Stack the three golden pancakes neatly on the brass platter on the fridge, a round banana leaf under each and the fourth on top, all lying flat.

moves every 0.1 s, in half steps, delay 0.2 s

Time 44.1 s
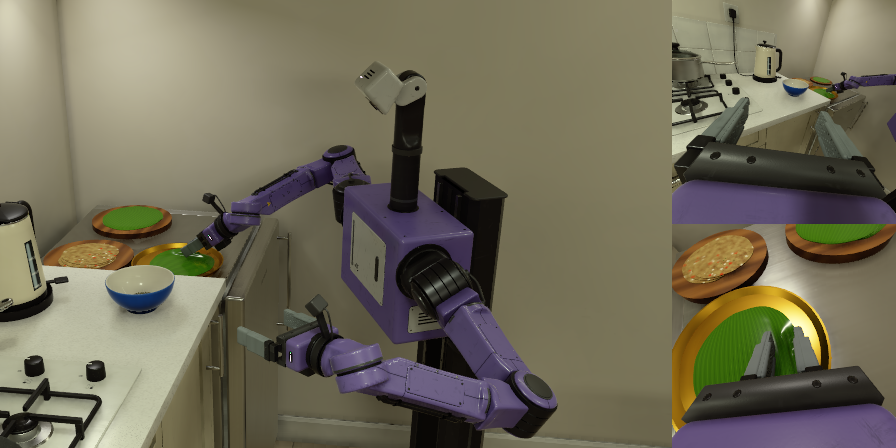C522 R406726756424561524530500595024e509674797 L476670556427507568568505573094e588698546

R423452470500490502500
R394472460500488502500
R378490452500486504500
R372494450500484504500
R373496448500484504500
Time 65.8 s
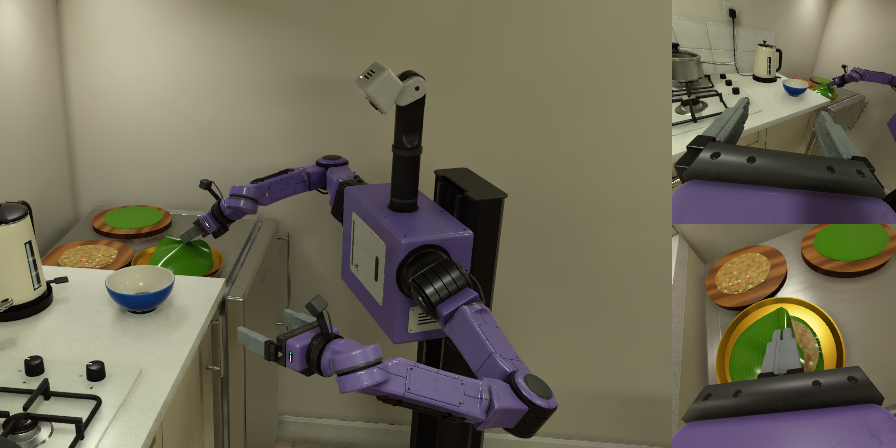C522 R406715747424561523529500596002e503681796 L476670556427507568568505573094e588698546

R510544527
R505532516
R502518506
R500508502
hold
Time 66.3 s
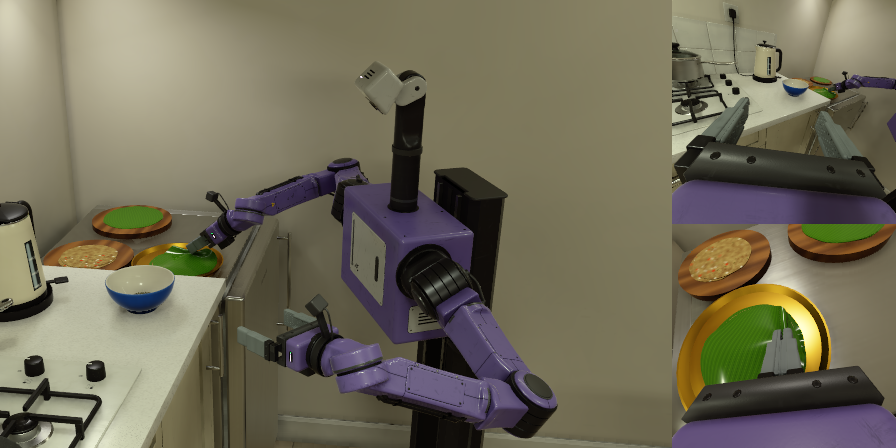C522 R409725754424561523529500596002e512683797 L476670556427507568568505573094e588698546

hold
hold
R500500500500500500526
hold
hold
hold
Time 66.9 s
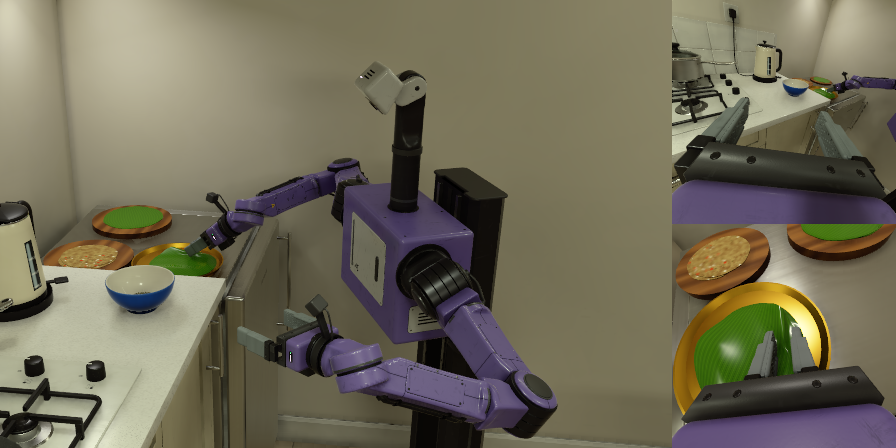C522 R409725754424561523529500596028e512683797 L476670556427507568568505573094e588698546

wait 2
R500488500500500500496
R498474500
R486452495500498500500e490494501
R469440488500496500500e470488498
R436452475500492502500
R407474465500488502500
